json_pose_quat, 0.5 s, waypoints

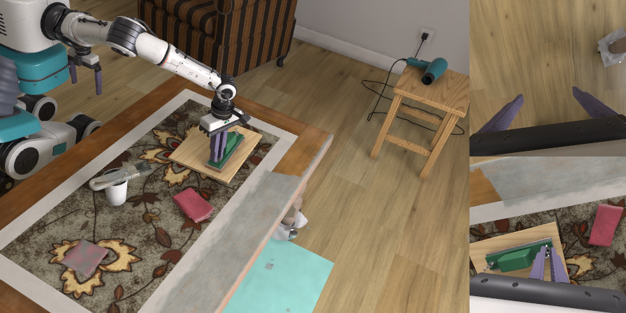R 112 -737 571, 0 0 -100, -95 32 0, 12. L 368 58 374, 0 0 -100, 0 -100 0, 128. Base. Camera -886 -1222 1528, 70 30 -65, 48 -87 12
{"right": {"position": [0.112, -0.737, 0.571], "rotation": [0.001, -0.582, 0.813, -0.002], "gripper": 0.012}, "left": {"position": [0.368, 0.058, 0.374], "rotation": [0.000, 1.000, 0.000, 0.000], "gripper": 0.128}, "base": [0.000, 0.000, 0.000]}

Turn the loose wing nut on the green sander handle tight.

{"right": {"position": [0.112, -0.737, 0.570], "rotation": [0.003, -0.036, 0.999, -0.001]}}
